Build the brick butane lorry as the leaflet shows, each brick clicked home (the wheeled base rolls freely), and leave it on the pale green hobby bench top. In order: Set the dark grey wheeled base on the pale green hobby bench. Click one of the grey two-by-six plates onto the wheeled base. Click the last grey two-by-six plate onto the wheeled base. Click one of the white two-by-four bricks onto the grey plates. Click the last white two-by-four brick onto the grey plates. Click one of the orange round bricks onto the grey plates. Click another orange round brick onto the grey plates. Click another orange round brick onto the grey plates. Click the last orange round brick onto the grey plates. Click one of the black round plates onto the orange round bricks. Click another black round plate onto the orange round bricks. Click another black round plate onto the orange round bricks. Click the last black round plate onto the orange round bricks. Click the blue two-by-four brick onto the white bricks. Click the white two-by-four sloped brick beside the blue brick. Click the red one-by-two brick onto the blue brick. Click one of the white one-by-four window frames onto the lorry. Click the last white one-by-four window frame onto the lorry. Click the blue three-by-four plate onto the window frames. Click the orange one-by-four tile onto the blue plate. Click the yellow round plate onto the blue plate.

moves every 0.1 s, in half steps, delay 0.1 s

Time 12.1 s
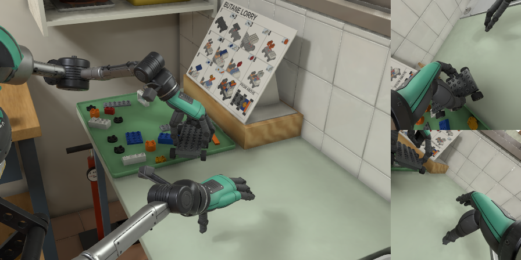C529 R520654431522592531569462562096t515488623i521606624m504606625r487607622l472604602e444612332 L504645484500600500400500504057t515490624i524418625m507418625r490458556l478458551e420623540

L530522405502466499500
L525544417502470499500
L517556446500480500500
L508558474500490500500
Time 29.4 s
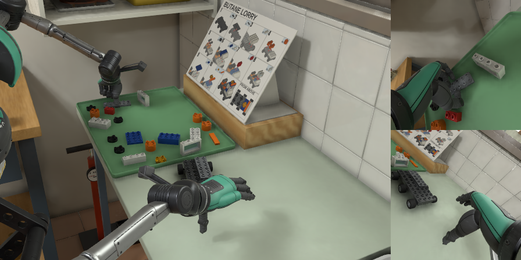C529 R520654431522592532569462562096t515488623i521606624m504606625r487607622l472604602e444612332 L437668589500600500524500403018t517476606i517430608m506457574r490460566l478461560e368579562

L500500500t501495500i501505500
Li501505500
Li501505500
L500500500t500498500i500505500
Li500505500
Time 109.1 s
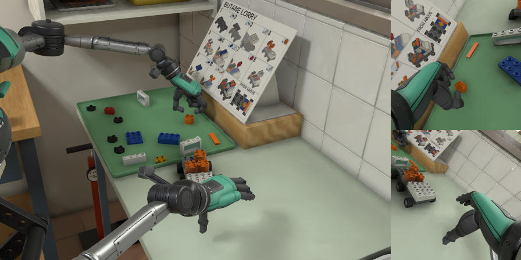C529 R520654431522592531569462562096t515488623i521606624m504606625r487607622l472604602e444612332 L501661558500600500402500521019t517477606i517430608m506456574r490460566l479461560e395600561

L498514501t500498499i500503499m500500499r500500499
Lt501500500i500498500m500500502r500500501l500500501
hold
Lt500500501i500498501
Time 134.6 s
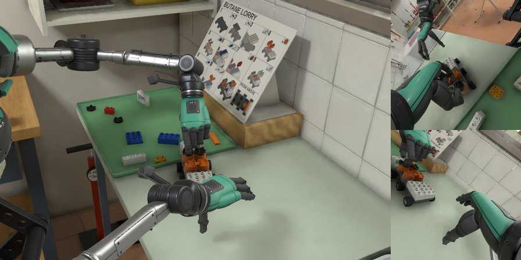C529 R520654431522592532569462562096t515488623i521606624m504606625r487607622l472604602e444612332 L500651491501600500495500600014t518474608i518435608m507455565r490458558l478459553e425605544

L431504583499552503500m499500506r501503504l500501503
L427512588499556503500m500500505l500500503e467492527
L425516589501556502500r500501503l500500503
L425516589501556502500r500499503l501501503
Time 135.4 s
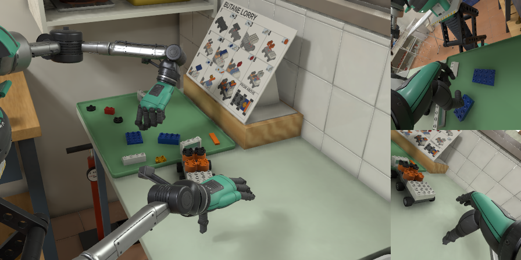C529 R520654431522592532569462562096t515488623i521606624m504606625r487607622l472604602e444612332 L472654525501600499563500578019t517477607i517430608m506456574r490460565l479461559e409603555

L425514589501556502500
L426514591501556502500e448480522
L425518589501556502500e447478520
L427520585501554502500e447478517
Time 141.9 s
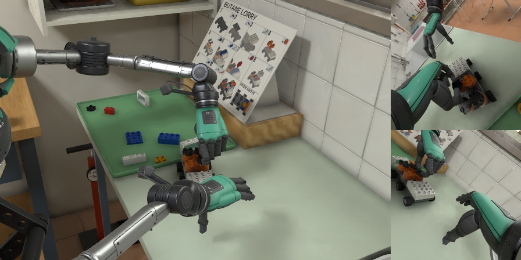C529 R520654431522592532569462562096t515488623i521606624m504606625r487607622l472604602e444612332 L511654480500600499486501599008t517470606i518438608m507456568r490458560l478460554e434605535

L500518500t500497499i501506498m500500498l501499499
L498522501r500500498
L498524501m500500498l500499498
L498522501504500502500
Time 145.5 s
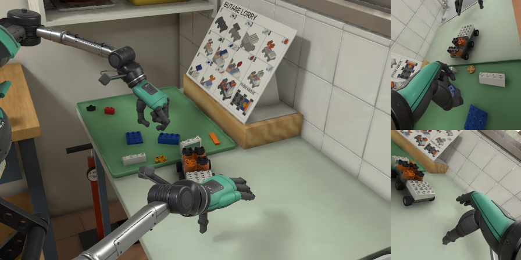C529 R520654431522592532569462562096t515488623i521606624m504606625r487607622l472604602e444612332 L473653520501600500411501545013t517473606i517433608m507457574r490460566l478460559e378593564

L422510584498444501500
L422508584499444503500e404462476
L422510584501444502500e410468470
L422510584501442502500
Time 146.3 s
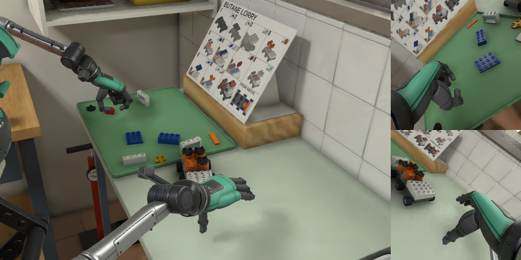C529 R520654431522592532569462562096t515488623i521606624m504606625r487607622l472604602e444612332 L438657557501600500408501461013t517473606i517433608m507457574r490460566l479461560e337576550

L422510584501442502500e451502464
L424512583501444502500e458504469
L426514579501446502500e469504475
L437520566501454502500e482506485
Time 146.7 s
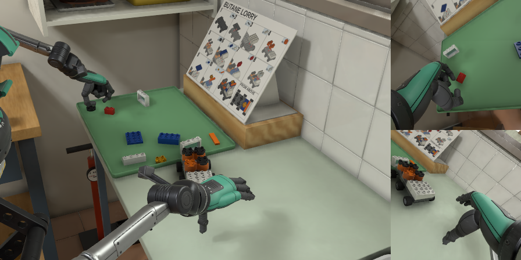C529 R520654431522592532569462562096t515488623i521606624m504606625r487607622l472604602e444612332 L422660574500600500432500427013t517473606i517433608m507457574r490460566l479461560e328577543

L453524549500466500500e491510493
L475530529500482500500e499512503
L492530510e507514508
L500520500
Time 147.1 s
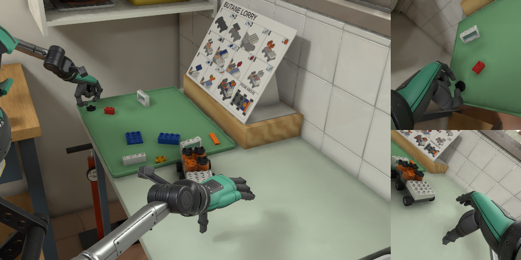C529 R520654431522592531569462562096t515488623i521606624m504606625r487607622l472604602e444612332 L416666581500600500444500417013t517473606i517433608m507457574r490460566l479461560e327579543

hold
hold
hold
L500504500
L503510501500498500500
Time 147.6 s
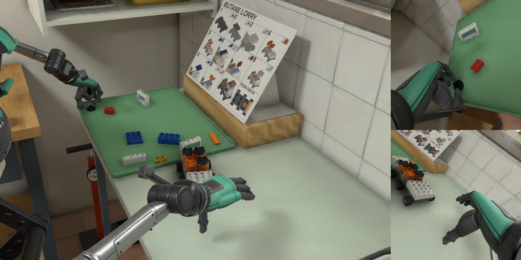C529 R520654431522592532569462562096t515488623i521606624m504606625r487607622l472604602e444612332 L416667580500600500444500417013t517473606i517433608m507457574r490460566l479461560e328579543

hold
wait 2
L500500500t500498500i500503500
L500502500t501495500i501505500
Li501505500
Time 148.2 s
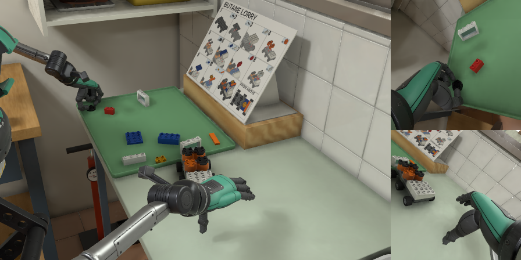C529 R520654431522592532569462562096t515488623i521606624m504606625r487607622l472604602e444612332 L416668581500600500445500417012t517472606i517434608m507457574r490460566l479461560e328580544

Lt500497500i501505500
Lt500502500i500501499
Lt500499499i500503498m500500498r500500498l500499498
Lm500500497r500500497l500500497
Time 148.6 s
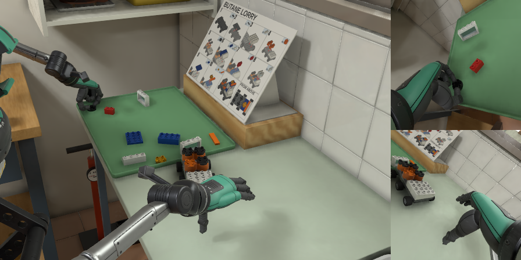C529 R520654431522592532569462562096t515488623i521606624m504606625r487607622l472604602e444612332 L416668581500600500445500417008t518470607i518438608m507457574r490460566l479461560e328580544

Lm500500497
L500496500i500503499m500500497r500500497l500500498
L504478495500504500500m500500497r500499498l500499498
L511460487500510500500
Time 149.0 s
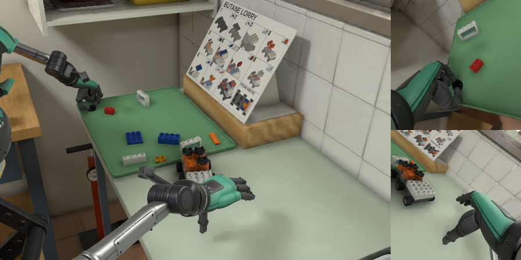C529 R520654431522592532569462562096t515488623i521606624m504606625r487607622l472604602e444612332 L416668581500600500445500417008t518470607i518438608m507457571r490460563l479461557e328580544

L531454463500526500500
L553462436500542500500
L568474420500554500500e519492517
L574482414500558500500e529498525
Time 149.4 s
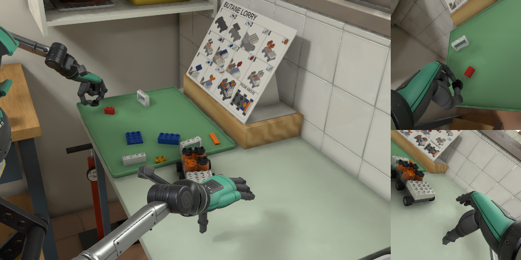C529 R520654431522592532569462562096t515488623i521606624m504606625r487607622l472604602e444612332 L422660573500600500431500428008t518470607i518438608m507457568r490459561l479460555e329576544

L574486414500560500500e539498530
L573488412498562501500e547500535
L575486411497562499500
L575486411499560498500
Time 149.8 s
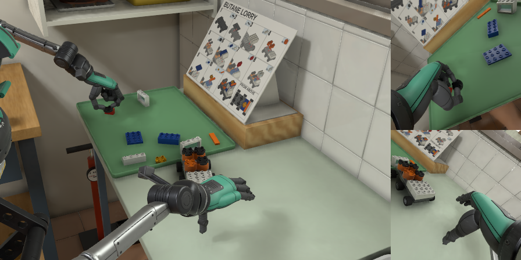C529 R520654431522592531569462562096t515488623i521606624m504606625r487607622l472604602e444612332 L438657555500600500407500464008t518470607i518438608m507457568r490459561l479460555e336576550

L575488411499560498500
L575488411500560500500r500499499
L575488411500562500500t500498499i501504499m500499499l500500499
L575488411499562498500r500499498
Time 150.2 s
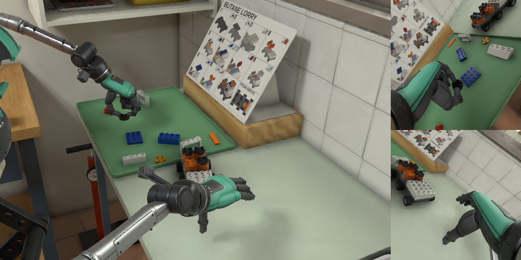C529 R520654431522592531569462562096t515488623i521606624m504606625r487607622l472604602e444612332 L455654534500600500401500512008t518470607i518438608m507457568r490459561l479460555e356582560

L575488411499560498500t499499499i500503499
L575486411499560498500i500503498
L575486411500560500500t500498498i501504498
L575488411500560500500t500496498i501505498m500500499l500499499
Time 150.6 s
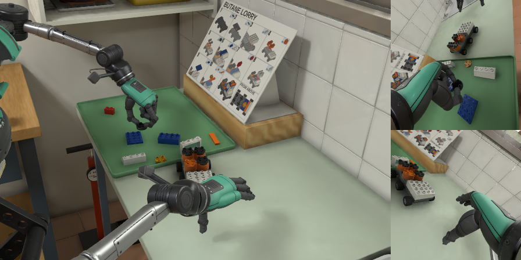C529 R520654431522592531569462562096t515488623i521606624m504606625r487607622l472604602e444612332 L471651516500600499416500554008t518470607i518438608m507456567r490458559l478460554e379593564

L574488409499562498500m500500498r499500499e629538479
L574488409499562498500l500499499
L575488411500560500500m500500498r500499498l501500499
L572490410500560500500
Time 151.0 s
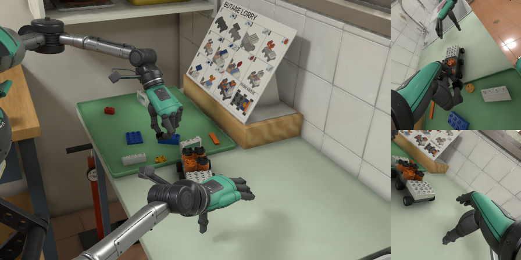C529 R520654431522592531569462562096t515488623i521606624m504606625r487607622l472604602e444612332 L485649500500600499443500582008t518470607i518438608m507456566r490458559l478459553e399599560

L568492415499558498500
L559502423499552498500
L541516448501534497500
L521524473502518499500
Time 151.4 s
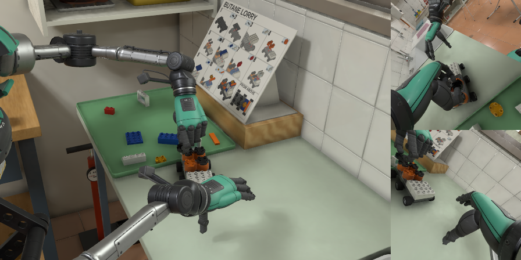C529 R521654431522592531569462562096t515488623i521606624m504606625r487607622l472604602e444612332 L500648481499600499484501599008t518470607i518438608m507456565r490457557l479459553e427605542

L508522493
L502514499t500498499
Li501504498m500500502r500501501l500500501
Lr500501502
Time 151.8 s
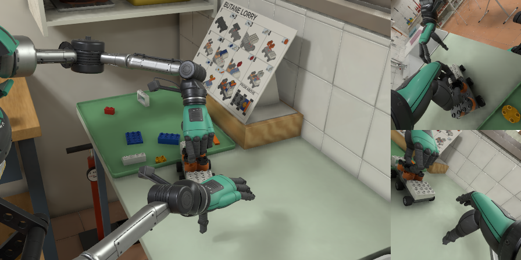C529 R520654431522592531569462562096t515488623i521606624m504606625r487607622l472604602e444612332 L502652479499600499489500599008t518470607i518438608m507456565r490457558l479459553e429606540

Lm500500502l500501502
Lm500500502
hold
L500500500497502499500
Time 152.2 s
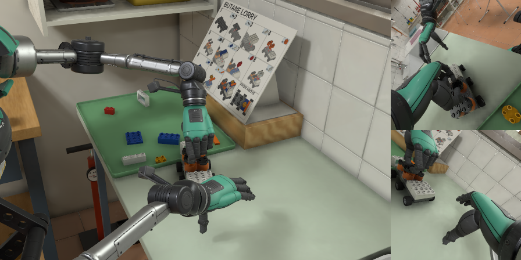C529 R520654431522592532569462562096t515488623i521606624m504606625r487607622l472604602e444612332 L502652479500600500489500599008t518470607i518438608m507456568r490458560l479460554e429606540

L502502499497506499500
L502504499
L502504499
L500504500
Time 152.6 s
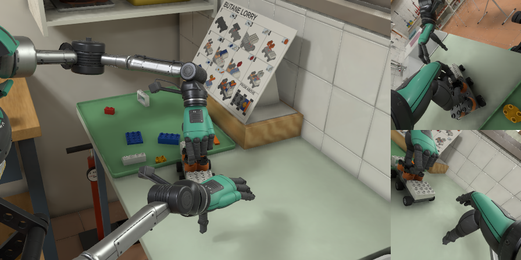C529 R520654431522592532569462562096t515488623i521606624m504606625r487607622l472604602e444612332 L503653479500600498491502600008t518470607i518438608m507456568r490458560l479460554e429607540

L500504500
L500504500
L500504500
hold
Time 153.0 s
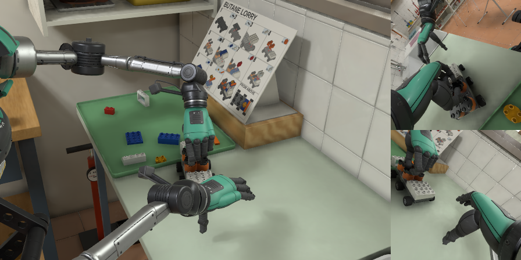C529 R520654431522592532569462562096t515488623i521606624m504606625r487607622l472604602e444612332 L503654479500600498491502600008t518470607i518438608m507456568r490458560l479460554e429607539

hold
L500510500t499498498r500500501
L500518500t499497498i501505498m500500499
L498522501r499500499l500499499
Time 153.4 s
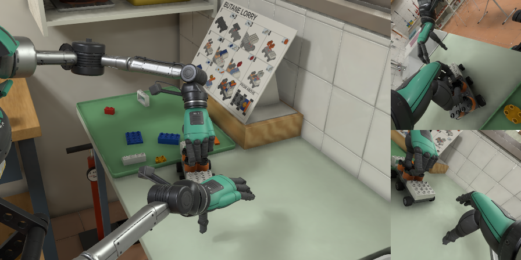C529 R520654431522592532569462562096t515488623i521606624m504606625r487607622l472604602e444612332 L503654478500600498491502600008t518469606i518438608m507456568r490458560l479460555e429607539

L498524504503500501500i501506498m500500498
L498520504505500501500m500500498r500499498l500499498
L499520503508500502500r500499498
L498520501508500502500t500496499m500500499e505492497
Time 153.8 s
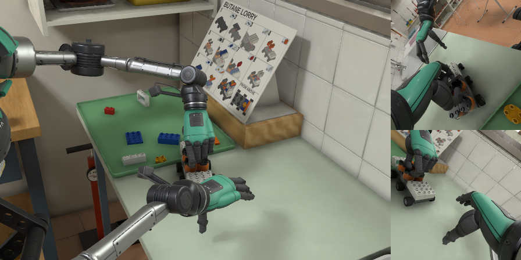C529 R520654431522592532569462562096t515488623i521606624m504606625r487607622l472604602e444612332 L503655479500600500491500600008t518469606i518438607m507456566r490458559l478459553e429607539

L499520503508500502500e505492497
L498520504507500503500
L498518504
L498512504500502500500
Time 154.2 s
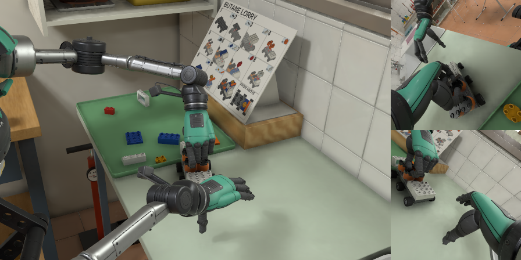C529 R520654431522592532569462562096t515488623i521606624m504606625r487607622l472604602e444612332 L503655479499600503491496599008t518470606i518438606m507456565r490458558l478459552e430605538

L498508504496502500500
L498504504494500501500
L498502504494500501500
L498500501496500500500
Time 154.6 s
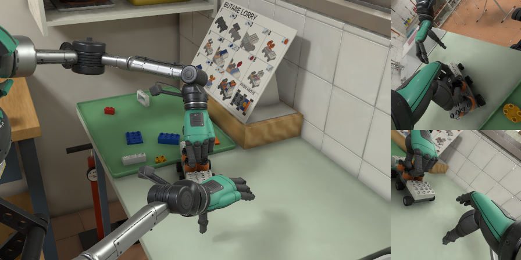C529 R520654431522592532569462562096t515488623i521606624m504606625r487607622l472604602e444612332 L503655479499600500491500600008t518470607i518438608m507456565r490458558l478459552e430606539

hold
hold
hold
Lt499498499i500503499
L497498499499500498500t501500500i500501500
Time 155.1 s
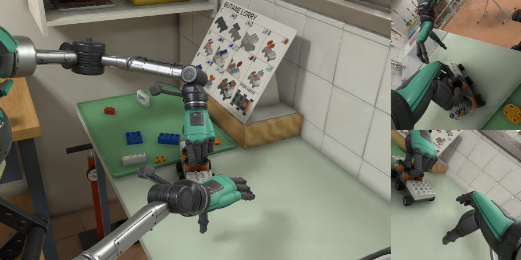C529 R520654431522592532569462562096t515488623i521606624m504606625r487607622l472604602e444612332 L503655479499600499491501600008t518470607i518438608m507456565r490458558l478459552e429606539

Lt500501500i500499500
L500494500t500502500i500498500
L500484500t500503501i500497500
L500472500t499506500i499493500m500501503r500500502l500500502
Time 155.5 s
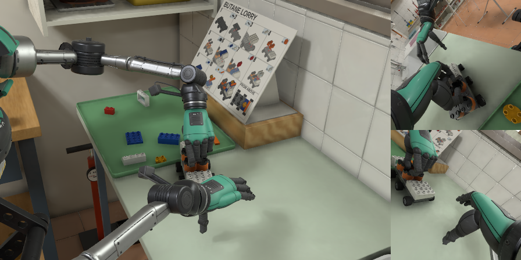C529 R520654431522592531569462562096t515488623i521606624m504606625r487607622l472604602e444612332 L503654479500600498491502600010t518471607i518437608m507456565r490458558l478459552e429606540

L499466498t499504500m500501505r500502503l500501504
L499466498t499502499m500500506r500501503
L500478500m500500505l500500503
Lm499500504r500500502l501500502
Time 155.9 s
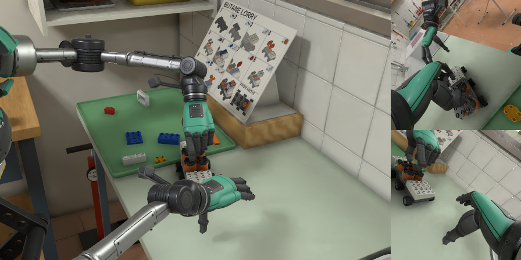C529 R520654431522592532569462562096t515488623i521606624m504606625r487607622l472604602e444612332 L503647479500600498491502600017t517476607i517431608m507456571r490459561l478460556e429604540

Lr500500502
Lr500500502
Lm500500501r500500502l500500501
Lt500502504i500497506m500500505
Lt500511513i501485515m499498521r500501501l500501501
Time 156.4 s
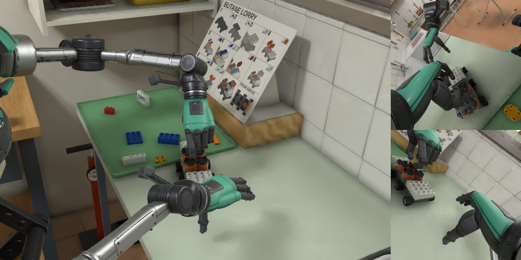C529 R520654431522592532569462562096t515488623i521606624m504606625r487607622l472604602e444612332 L503647479500600498491502600017t517475607i517431608m506457574r490459563l478460558e429604540

Lt502523517i502473516m499478542r500501501
Lt501530512i503472509m500445544r500500502
Lt500526504i503481502m501447529r500500502l501500501
Lt497515499i504494500m501462508
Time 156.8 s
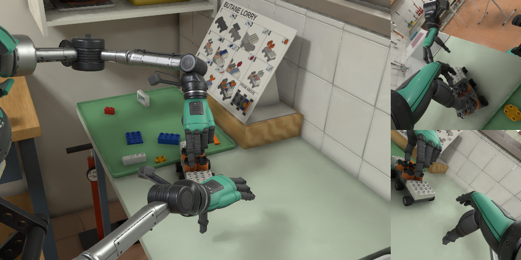C529 R520654431522592532569462562096t515488623i521606624m504606625r487607622l472604602e444612332 L503647479500600498491502600076t519502624i519400625m505422623r490460565l478461559e429604540

Lt497506499i504497499m501482500
hold
Lt499496501i502499500m500502500
L498486508500494500500i501502500m500505500
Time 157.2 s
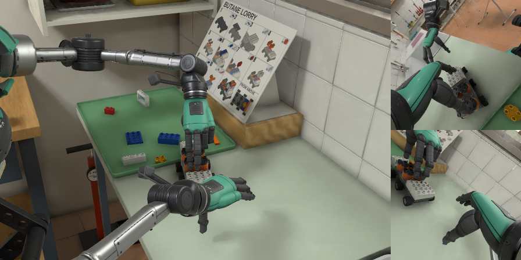C529 R520654431522592532569462562096t515488623i521606624m504606625r487607622l472604602e444612332 L503647479500600498491502600096t516512623i523398626m506395625r490460566l479461560e429604540

L493470520500484500500t500495501m500505500
L486470543500466500500t500494500i500503500m500505500
L478488564500450500500t499497500m500501500
L473504579500440500500t500491502i500504501m500505501r500500499l500500499e413486566
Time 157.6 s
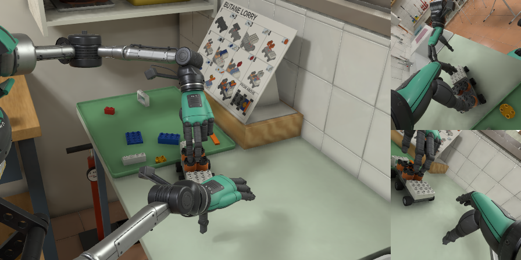C529 R521654431522592532569462562096t515488623i521606624m504606625r487607622l472604602e444612332 L501643485500600499474501597088t516504624i524401626m506402625r490460566l479461560e421602548

L472512582500436500500t500499500i500502500m500501500r500501500l500501500e412482559
L472516582500436500500t500494501m500503500r500500499l500500499
L473518579500436500500t500488501i500504501m500505500r500500497l500500498
L473516579501436502500t500502499i500500499m500499499r500499500l501500500
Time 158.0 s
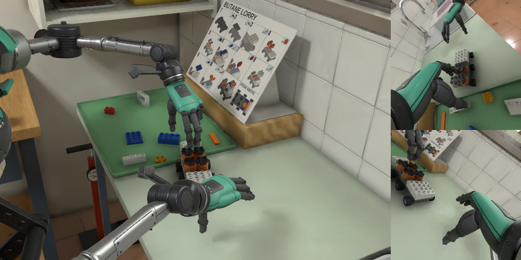C529 R520654431522592531569462562096t515488623i521606624m504606625r487607622l472604602e444612332 L495645500501600499438501579081t515500625i524404626m506404626r490460566l479461559e407599557

L471516580501436502500m500498500r500500501l500500501
L472522582501436502500i500498499
L473530579500436500500
L478540564500446500500
